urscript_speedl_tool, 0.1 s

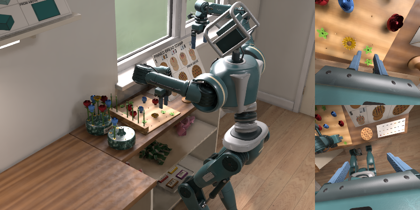R 243 838 2074, 0 100 0, 61 0 80, 110. L 49 1161 1946, 0 100 1, 61 -1 79, 36. Base. Camera 1229, 1 51 86, 100 -1 0

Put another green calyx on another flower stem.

speedl(in_tool([0.000, 0.000, 0.000, 0.00, 0.00, 0.00]), a=5) # right
rq_move(0) # right
speedl(in_tool([0.003, 0.004, 0.060, 0.00, 0.00, 0.00]), a=5) # left
rq_move(172) # left
set_base([0.000, 0.000, 0.00])
